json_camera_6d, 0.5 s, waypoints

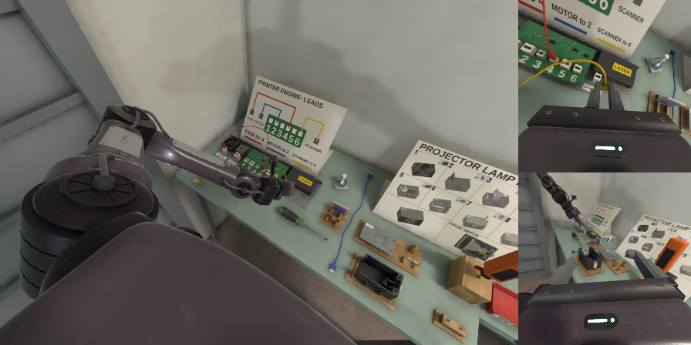R 483 382 440, -35 -69 63, 88 -47 -3, 110. L 96 39 809, 39 -6 92, 91 16 -38, 14. Base. Head 40 52. Camera 759, 0 -61 -79
{"right": {"position": [0.483, 0.382, 0.440], "rotation": [-0.315, -0.544, -0.778, 0.880, -0.474, -0.025], "gripper": 0.110}, "left": {"position": [0.096, 0.039, 0.809], "rotation": [0.124, -0.985, -0.121, 0.913, 0.161, -0.375], "gripper": 0.014}, "base": [0.000, 0.000, 0.000], "head": [0.694, 0.909]}

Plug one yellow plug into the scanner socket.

{"right": {"position": [0.483, 0.382, 0.440], "rotation": [-0.316, -0.543, -0.778, 0.880, -0.474, -0.026], "gripper": 0.110}, "left": {"position": [0.100, 0.019, 0.840], "rotation": [0.277, -0.879, -0.389, 0.826, 0.424, -0.371], "gripper": 0.000}, "base": [0.000, 0.000, 0.000], "head": [0.694, 0.909]}
